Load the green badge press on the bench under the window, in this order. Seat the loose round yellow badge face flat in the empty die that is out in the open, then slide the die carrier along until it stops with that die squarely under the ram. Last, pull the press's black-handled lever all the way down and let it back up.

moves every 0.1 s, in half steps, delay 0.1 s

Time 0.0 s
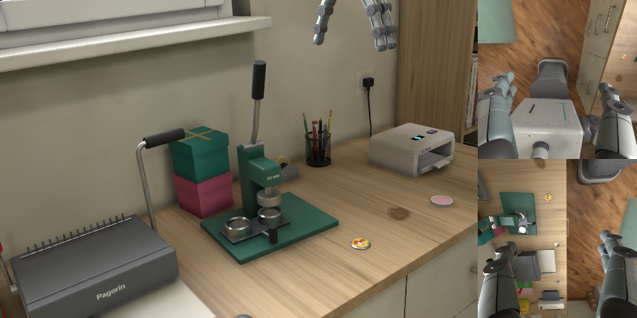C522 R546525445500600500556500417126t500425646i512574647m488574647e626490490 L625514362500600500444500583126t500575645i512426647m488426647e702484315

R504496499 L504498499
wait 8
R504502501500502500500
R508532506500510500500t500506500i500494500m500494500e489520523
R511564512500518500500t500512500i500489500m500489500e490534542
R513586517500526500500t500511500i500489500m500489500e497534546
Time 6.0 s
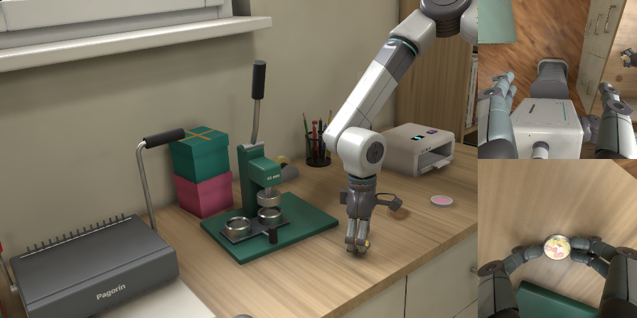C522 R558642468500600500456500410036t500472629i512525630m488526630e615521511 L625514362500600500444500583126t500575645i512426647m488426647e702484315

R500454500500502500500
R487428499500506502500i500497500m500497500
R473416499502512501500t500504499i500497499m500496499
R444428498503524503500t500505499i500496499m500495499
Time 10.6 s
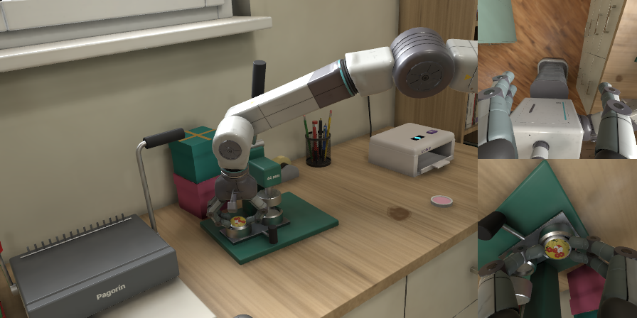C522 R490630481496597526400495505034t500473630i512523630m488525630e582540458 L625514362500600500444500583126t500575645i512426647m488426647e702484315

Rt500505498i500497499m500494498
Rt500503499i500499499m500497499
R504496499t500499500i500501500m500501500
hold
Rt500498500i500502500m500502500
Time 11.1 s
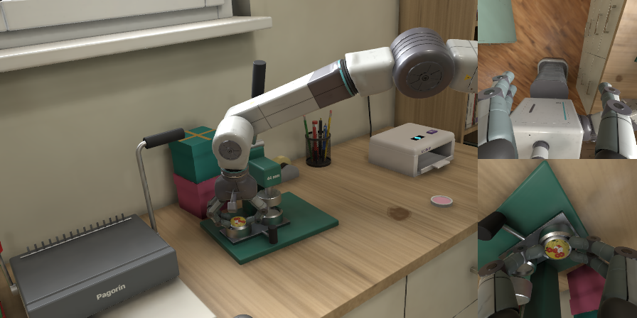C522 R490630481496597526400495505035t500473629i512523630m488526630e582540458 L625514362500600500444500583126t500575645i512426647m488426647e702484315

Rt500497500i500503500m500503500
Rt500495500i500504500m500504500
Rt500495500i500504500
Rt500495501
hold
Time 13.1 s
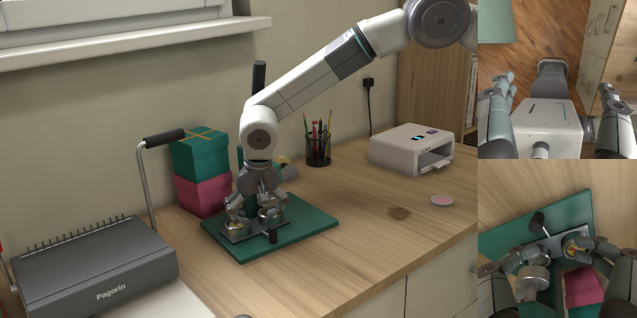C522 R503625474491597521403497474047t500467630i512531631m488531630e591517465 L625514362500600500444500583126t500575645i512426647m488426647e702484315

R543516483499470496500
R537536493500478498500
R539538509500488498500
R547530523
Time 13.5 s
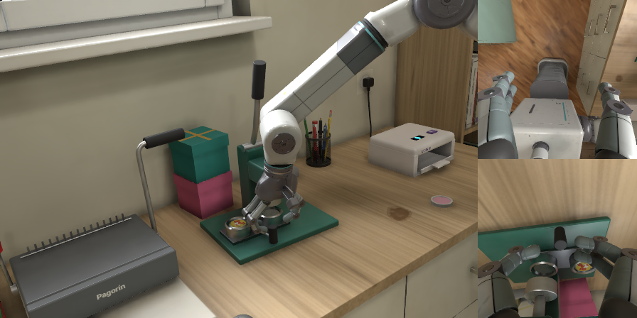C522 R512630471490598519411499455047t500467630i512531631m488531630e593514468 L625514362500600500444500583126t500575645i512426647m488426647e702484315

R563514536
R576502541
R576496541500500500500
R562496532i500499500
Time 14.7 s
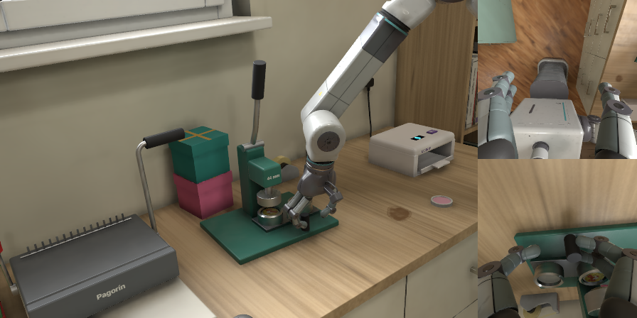C522 R533633484490598518411499455048t500467630i512533631m488533631e602504477 L625514362500600500444500583126t500575645i512426647m488426647e702484315

R502446491502496500500
R500426492503484497500i500497499m500495498e524476506
R498422499509474494500i500499500m500497499e527484524
R495428505510466491500i500501501m500501500e523494535
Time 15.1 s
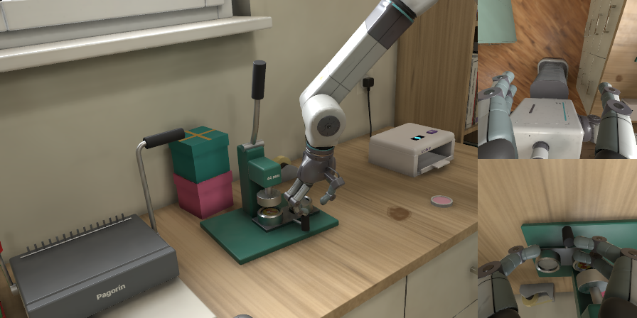C522 R533620483490597521416503446045t500467630i512530630m488529630e608498479 L625514362500600500444500583126t500575645i512426647m488426647e702484315

R494438510512464491500e520500538
R495442512512464491500m500502501e518506541
R499442511512464491500i500501500e516508541
R499440511512464491500e517510543
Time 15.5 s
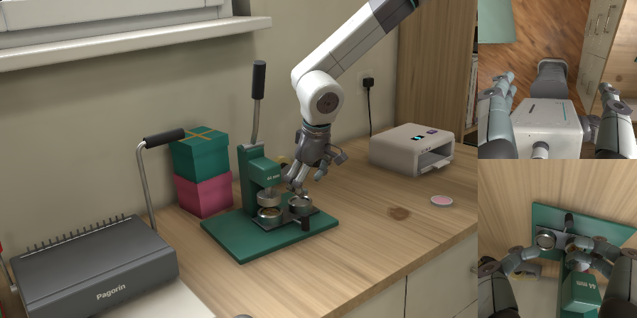C522 R532608485491596526434514426047t500467630i512531631m488531631e614498488 L624514362500600500444500583126t500575645i512426647m488426647e702484315

R499440511512464491500e515514542
R500442510514464490500e513514534
R499442511514464490500e513512526
R498442509512464491500e512510522
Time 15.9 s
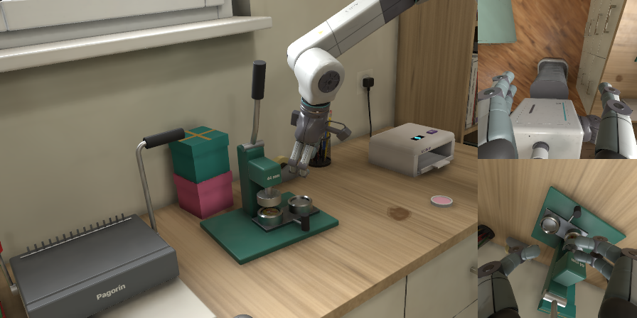C522 R531596488489594532457525413047t500467630i512532631m488531631e618500496 L625514362500600500444500583126t500575645i512426647m488426647e702484315

R499442511512464491500e512502514
R499440511512464491500
R500440510512464491500
R500442510512464491500e510504514
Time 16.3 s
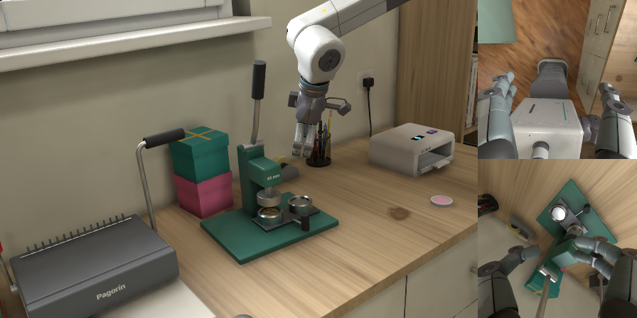C522 R530583491486592538488536408047t500467630i512532631m488531631e622499498 L625514362500600500444500583126t500575645i512426647m488426647e702484315

R497440513512464491500e509510520
R492438516512464491500e509504510
R490434519512464491500
R485426522513464493500
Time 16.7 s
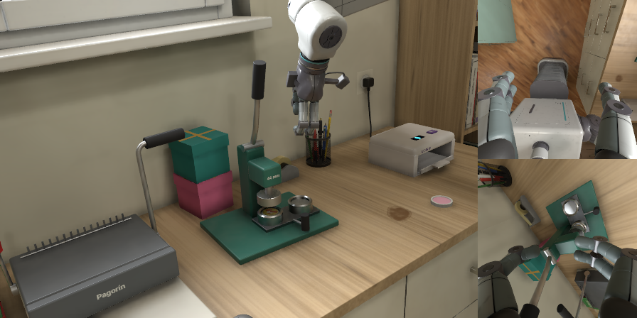C522 R528571494482590541512543411047t500467630i512532631m488531631e626499502 L625514362500600500444500583126t500575645i512426647m488426647e702484315

R480424528513464493500
R473420531512464491500
R464420530512466491500
R451442508509476494500
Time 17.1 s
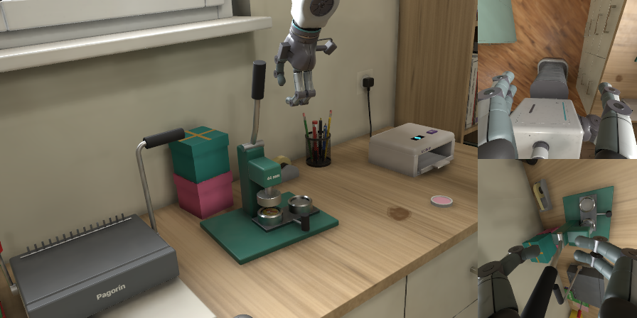C522 R520554501476587543539549422047t500467630i512532631m488531631e626498501 L625514362500600500444500583126t500575645i512426647m488426647e702484315

R441468488506486499500
R442486475
R454492472
R477494483
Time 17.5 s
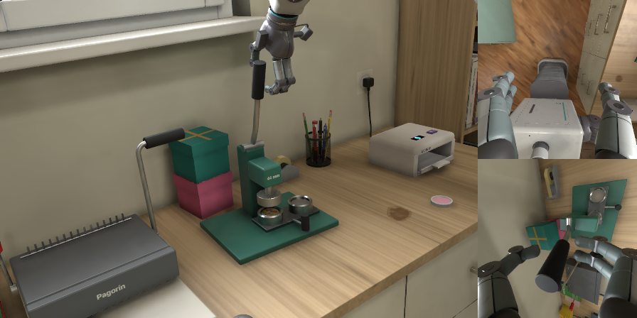C522 R509552496476587543543550424047t500467630i512532631m488531631e616500493 L624514362500600500444500583126t500575645i512426647m488426647e702484315

R495494495
R504494501
R506496500500500500500
R504498499
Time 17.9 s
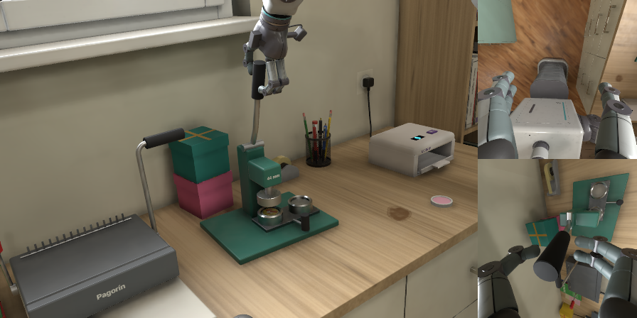C522 R508551496475587543543550425047t500467630i512532631m488531631e615500492 L625514362500600500444500583126t500575645i512426647m488426647e702484315

hold
R503498495t500502500i500498500m500497500
R514504482505500505500t500508500i500492500m500491500
R525512467512500507500t500511500i500488500m500488500e508490500
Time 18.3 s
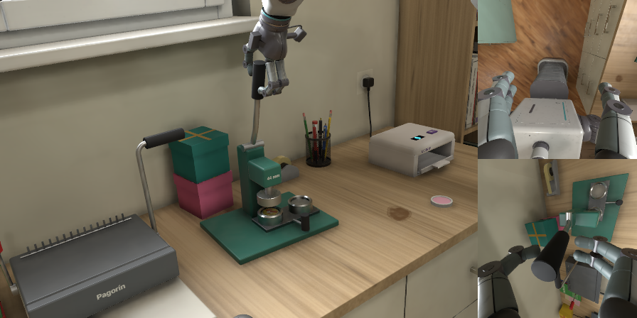C522 R508552494474586545542552425043t500469630i512529631m488528631e616499491 L624514362500600500444500583126t500575645i512426647m488426647e702484315

R536524448521500511500t500503500i500488500m500488500e505496505
R543542434526500514500t500499500i500488500m500488500e497506505
R544558427531500517500t500500498i500500499m500500499e485514500
R540568430533500518500t500507497i500500498m500500498e473514484
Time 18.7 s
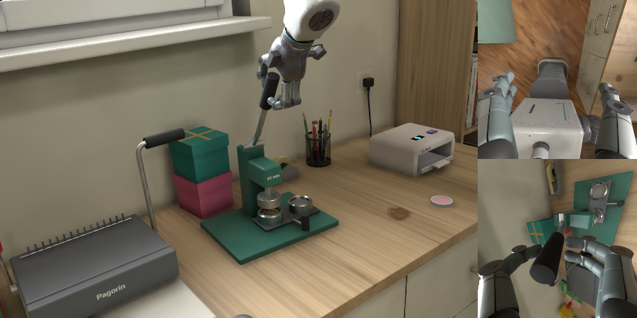C522 R517562481465571561535571438030t500470630i512518631m488517630e616499493 L625514362500600500444500583126t500575645i512426647m488426647e702484315

R534576440533500518500t500513494i500497496m500498496e460516471
R533586449533500517500t500515493i500493495m500493495e447526462
R525588461531500517500t500512495i500494497m500494497e441532455
R519584470527500516500t500513495i500492498m500490496e441538453
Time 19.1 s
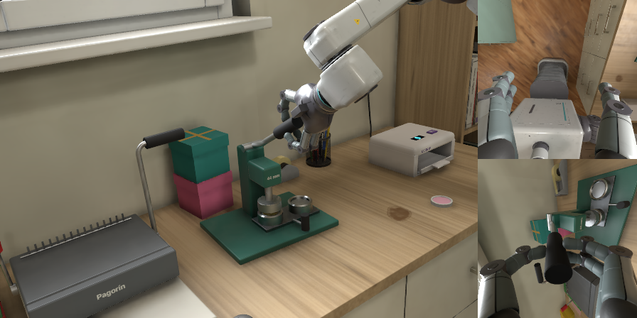C522 R521577472458552574526585455021t500478627i512515627m488517629e608503486 L625514362500600500444500583126t500575645i512426647m488426647e702484315

R514572480522500513500t500512496m500489496e447540460
R510562489519500510500t500512496m500488495e455536460
R505550495515500509500i500491496m500487494e463530460
R503548497511500503500t500514495i500493496m500490494e468532471
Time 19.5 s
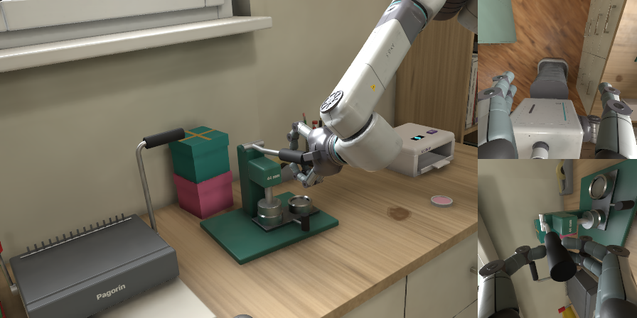C522 R523588469453534581515594470021t500472630i512509627m488510628e599509478 L626513362500600500444500583126t500575645i512426647m488426647e702484315

R501544504506500499500t500518493m500494496e476530487
Rt500522491i500499500
R498532509t500524489m500499500
hold
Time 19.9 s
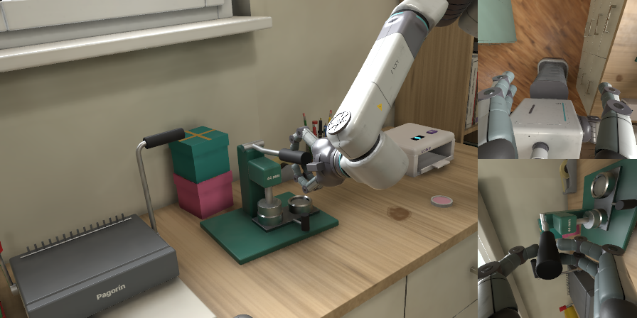C522 R523589468452531582514595472023t500467631i512507626m488507626e597511476 L626514361500600500444500583126t500575645i512426647m488426647e701484315

R499526511496500493500
R497500511489500488500t500525490
R495468514479500483500
R491434521472500480500
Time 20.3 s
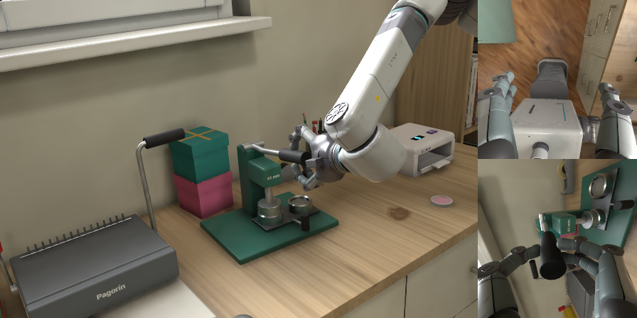C522 R523585469455543578521591463021t500475629i512512628m488514629e600510482 L624514362500600500444500583126t500575645i512426647m488426647e701484315

R485408531468500481500t500517493i500495497m500492496
R479398540467500482500t500514494i500492495m500489494
R475404548466500480500i500491495
R469416557468500479500
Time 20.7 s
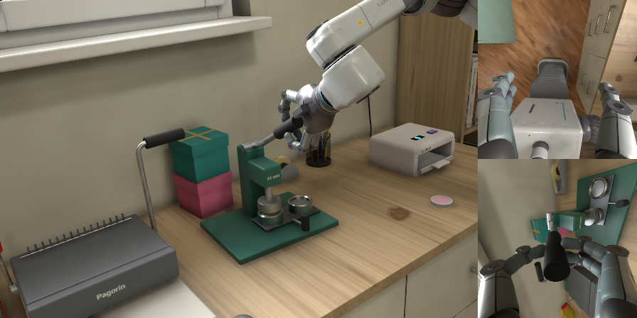C522 R519566477462566565532575443020t500476630i512513628m488514628e611509498 L625513362500600500444500583126t500575645i512426647m488426647e702484315

R465422564468500479500
R462434569468500481500
R460446572471500484500
R468462562478498487500t500516491i500494498m500491497
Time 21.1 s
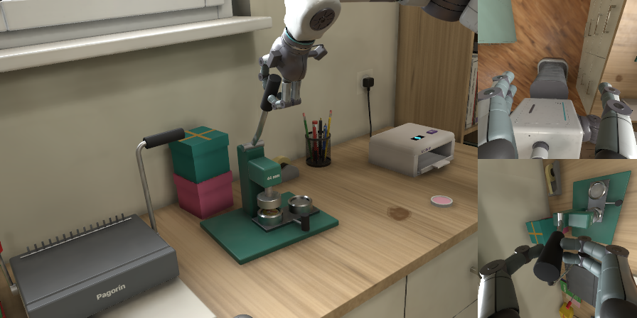C522 R511553491472583548540556427021t500474633i512511626m488513627e612513503 L625514362500600500444500583126t500575645i512426647m488426647e702484315

R477474547485498491500
R488486526493500496500
Rt500518488i500495499
hold
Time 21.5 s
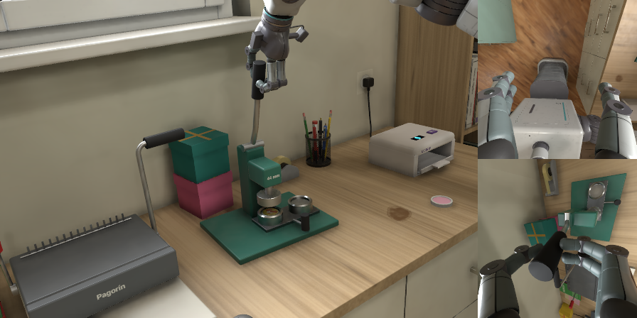C522 R508552495475587543542549424022t500473633i512511626m488513626e611514502 L625514362500600500444500583126t500575645i512426647m488426647e702484315

hold
R501484498t500514491i500496499m500494499
R505468495t500505498i500499500m500498500
R507444488t500499501i500500499m500499499
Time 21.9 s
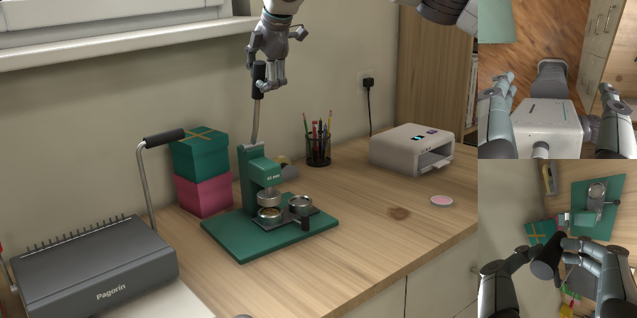C522 R508550495476587543542549424023t500474633i512514628m488515629e611513502 L624514362500600500444500583126t500575645i512426647m488426647e702484315

R515422478502498501500t500498503i500499498m500499498
R529426458t500498503i500499498m500501498e500474475
R541444440t500498504i500501499m500503500e504478483
R546476427t500495505i500510502m500510502
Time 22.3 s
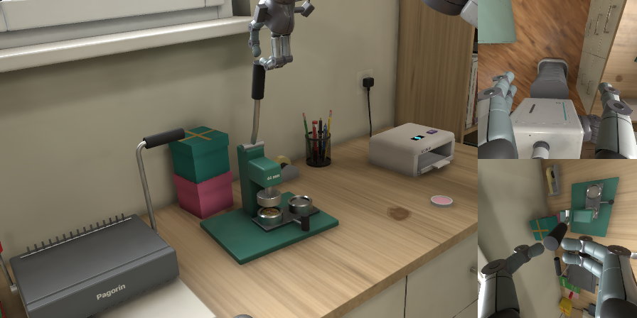C522 R514536484475586544543550425027t500471637i512514626m488516627e612508498 L625513362500600500444500583126t500575645i512426647m488426647e702484315

R546496421t500492502i500516503m500515503
R542504430t500494498i500515504
R537502441t500497495m500509501
R524500465t500500494i500505501m500504501
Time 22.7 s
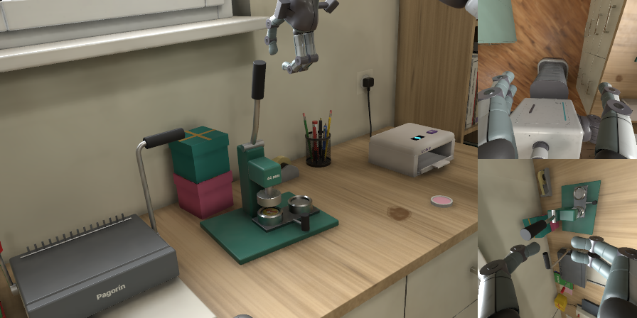C522 R521537471475586544543551425047t500465636i512529630m488529630e614504497 L624514362500600500444500583126t500575645i512426647m488426647e702484315

Rt500502494m500502501
Rt500503495m500501501
Rt500502497
hold
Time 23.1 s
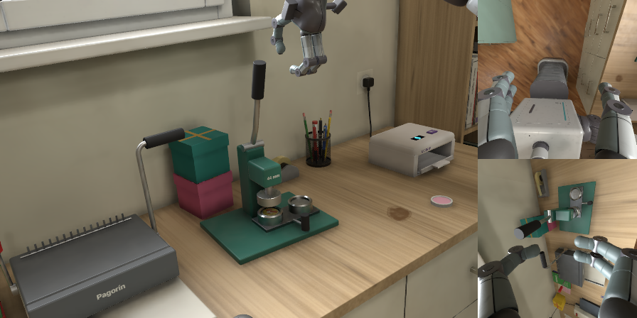C522 R522537470475586544543550425046t500468630i512531630m488531631e614504496 L625514362500600500444500583126t500575645i512426647m488426647e702484315

hold
hold
hold
hold
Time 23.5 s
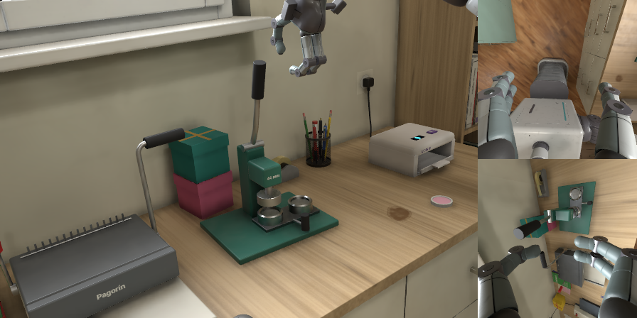C522 R522537470475586544543550425046t500468630i512531630m488531631e614504496 L625514362500600500444500583126t500575645i512426647m488426647e702484315

hold
R504496499
hold
hold
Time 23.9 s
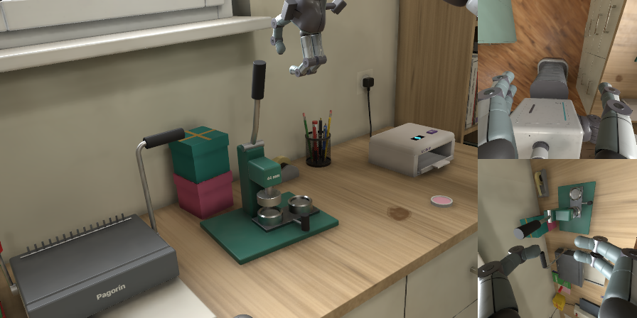C522 R522537470475586544543550425046t500468630i512531630m488531631e614504496 L625514362500600500444500583126t500575645i512426647m488426647e702484315

hold
hold
hold
hold
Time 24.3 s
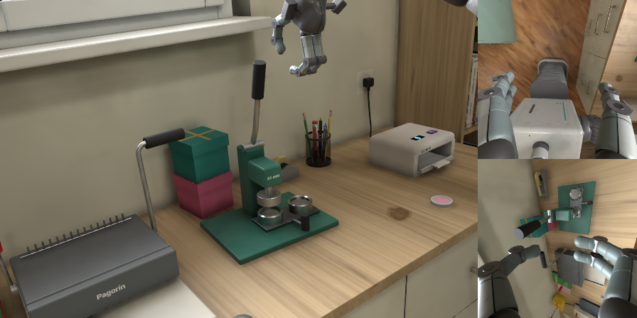C522 R522537470475586544543550425046t500468630i512531630m488531631e614504496 L625514362500600500444500583126t500575645i512426647m488426647e702484315

hold
hold
hold
hold
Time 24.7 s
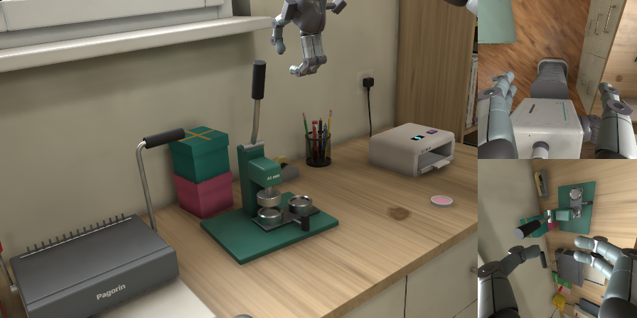C522 R522537470475586544543550425046t500468630i512531630m488531631e614504496 L625514362500600500444500583126t500575645i512426647m488426647e702484315

hold
hold
hold
hold
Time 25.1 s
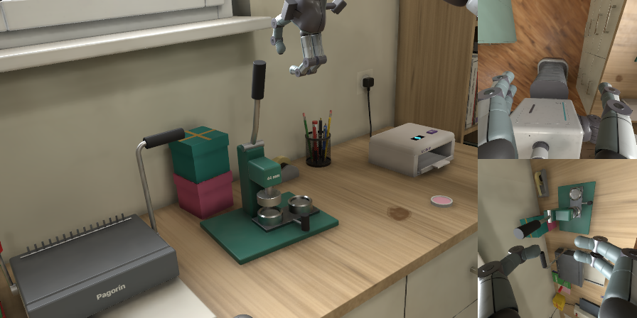C522 R522537470475586544543550425046t500468630i512531630m488531631e614504496 L625514362500600500444500583126t500575645i512426647m488426647e702484315

hold
hold
hold
hold
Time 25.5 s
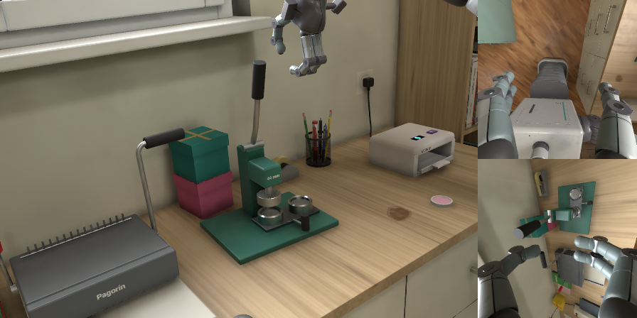C522 R522537470475586544543550425046t500468630i512531630m488531631e614504496 L625514362500600500444500583126t500575645i512426647m488426647e702484315

done
